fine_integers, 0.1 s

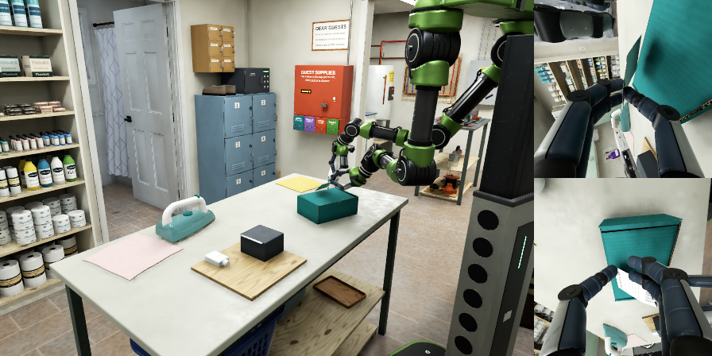R 621 70 182, -3 13 -99, -100 -1 3, 13, tips 0 -16 145, 12 14 147, -12 15 147. L 553 147 171, 86 38 -34, -37 0 -93, 0, tips 0 7 145, 12 -6 146, -12 -5 146. Base. Camera -641 1226 671, 82 -49 -29, -52 -86 0
62095,6983,18195,-21746,21555,1782,1307,0,-1572,14525,1152,1436,14660,-1152,1455,14651,55314,14657,17130,-15759,11992,-6606,0,0,694,14483,1151,-626,14615,-1152,-497,14615,0,0,0

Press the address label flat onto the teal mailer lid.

62462,9520,16993,-21681,21518,2379,1303,0,-1514,14534,1151,1425,14665,-1152,1443,14655,54626,14890,14997,-15974,12285,-6328,0,0,-214,14112,1152,357,14225,-1151,569,14050,13,22,2
